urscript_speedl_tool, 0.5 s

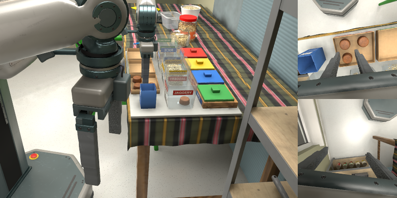R -67 362 400, 0 100 0, 17 0 99, 128. L 5 539 1038, 1 100 0, -9 0 100, 49. Base. Camera 607, 2 52 85, 100 -4 0

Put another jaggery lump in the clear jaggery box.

speedl(in_tool([0.000, 0.000, 0.000, 0.00, 0.00, 0.00]), a=5) # right
rq_move(0) # right
speedl(in_tool([-0.037, -0.001, 0.063, -0.01, 0.02, -0.02]), a=5) # left
rq_move(158) # left
set_base([0.000, 0.000, 0.000])
